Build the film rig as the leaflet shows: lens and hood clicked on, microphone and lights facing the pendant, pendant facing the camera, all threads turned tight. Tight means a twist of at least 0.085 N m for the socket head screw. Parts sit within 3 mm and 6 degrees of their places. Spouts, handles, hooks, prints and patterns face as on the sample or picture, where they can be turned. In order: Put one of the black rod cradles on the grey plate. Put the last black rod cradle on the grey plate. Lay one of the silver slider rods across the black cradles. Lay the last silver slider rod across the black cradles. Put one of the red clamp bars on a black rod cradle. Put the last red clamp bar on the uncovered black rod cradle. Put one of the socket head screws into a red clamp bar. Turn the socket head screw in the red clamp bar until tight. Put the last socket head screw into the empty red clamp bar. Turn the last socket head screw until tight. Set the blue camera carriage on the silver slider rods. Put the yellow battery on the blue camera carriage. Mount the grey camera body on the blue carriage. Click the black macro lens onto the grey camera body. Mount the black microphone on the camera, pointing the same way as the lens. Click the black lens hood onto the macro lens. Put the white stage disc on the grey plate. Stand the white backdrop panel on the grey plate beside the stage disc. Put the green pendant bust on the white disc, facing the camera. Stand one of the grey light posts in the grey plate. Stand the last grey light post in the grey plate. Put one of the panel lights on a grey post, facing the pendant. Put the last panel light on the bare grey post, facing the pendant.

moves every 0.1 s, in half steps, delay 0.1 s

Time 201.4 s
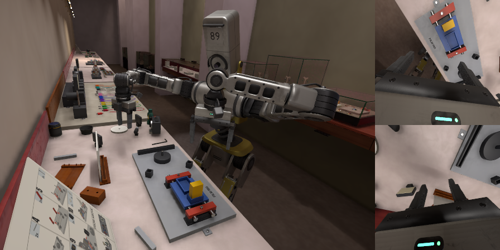C522 R430598479500600500582500443054e437550554 L518578401500600500404500529110e584534382

B500500438
B500500444
R500500498 B500500450
B500500456
B500500463
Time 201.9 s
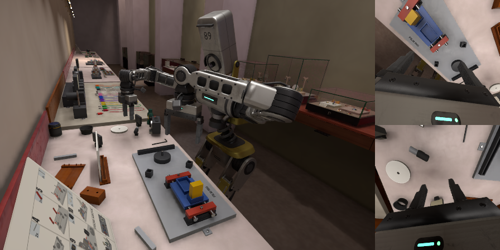C522 R428598506500600500568500427054e450550577 L497578411500600500413500549110e559534379

L502500500 B500500471
B500500478
R500500498 B500500485
L500500498 B500500493
hold
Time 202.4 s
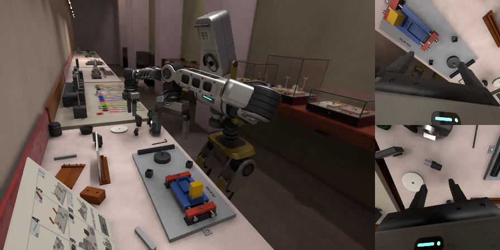C522 R429598517500600500561500421054e455550584 L490578416500600500418500557110e550534379

hold
hold
hold
R502490502500504500500
R506480504500510500500
R512474506500524500500
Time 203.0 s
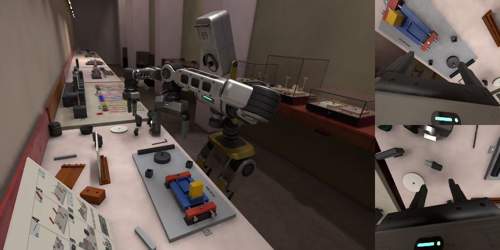C522 R429597517500600500560500420054e456550584 L490578416500600500418500557110e551534379

R520474511500538500500
R528478517500552500500
R531482519500562500506
R533486521500566500500
R533490521500568500509
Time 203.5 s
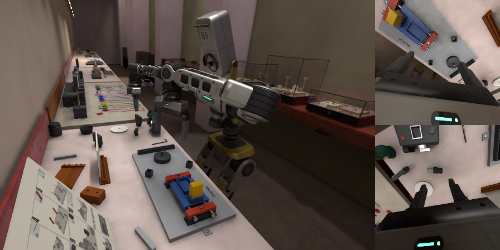C522 R435591521500600500520500402060e459549589 L490578416500600500418500557110e551534379

R533494521500568500500e519496525
R533498519500568498505e519496525
R535500519500568498500
R535502521500568500505
R535502521500568500500
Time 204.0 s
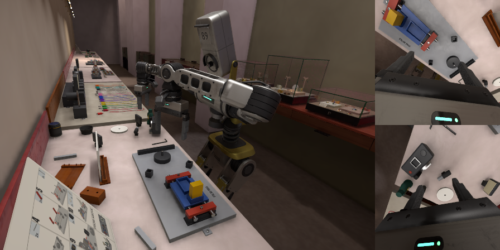C522 R445590527500600500458500409076e464549596 L490578416500600500418500557110e551534379

R535506521500568500506
R533510521500568498500
R533512521500568498500
R533518519500566500500
R529524519500560500500
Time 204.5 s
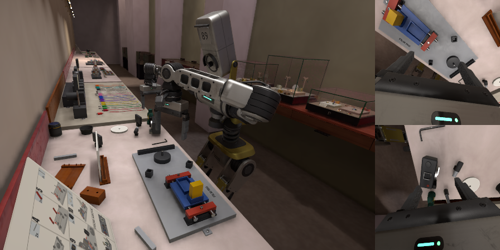C522 R454592532500600500412500452082e470552602 L490578416500600500418500557110e551534379

R524532515500548500500
R518538511500534500500
R508536504500518500500
R502526502
R500514500
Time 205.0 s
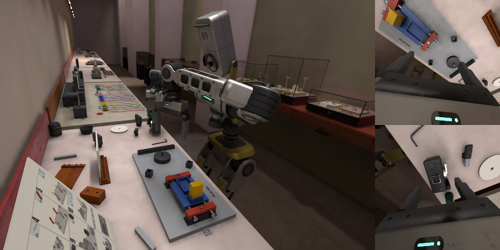C522 R459601535500600500401500483082e473556605 L490578416500600500418500557110e551534379

hold
hold
hold
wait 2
R500508500
R500518500
